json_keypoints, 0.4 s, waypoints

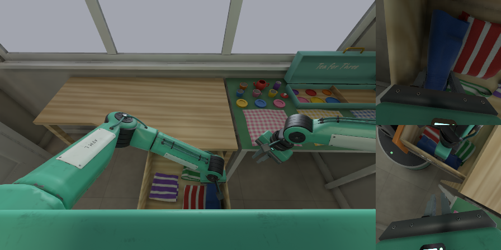R 400 -288 831, 0 23 -97, 79 60 14, 13. L 357 -120 635, 0 -7 -100, 0 100 -7, 52. Base. Head 0 52. Camera 130 -3 1402, 61 0 -79, 0 -100 0
{"right": {"points": [399.4, -316.2, 947.9, 386.6, -298.4, 828.8, 412.8, -278.6, 833.5]}, "left": {"points": [357.4, -111.1, 754.9, 356.9, -83.6, 632.6, 356.8, -155.8, 637.8]}, "base": [0.0, 0.0, 0.000], "head": [-0.002, 0.907]}

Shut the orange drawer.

{"right": {"points": [399.4, -316.0, 947.9, 386.7, -298.3, 828.8, 412.9, -278.5, 833.5]}, "left": {"points": [356.9, -109.2, 758.6, 356.3, -81.7, 636.3, 356.2, -153.8, 641.4]}}
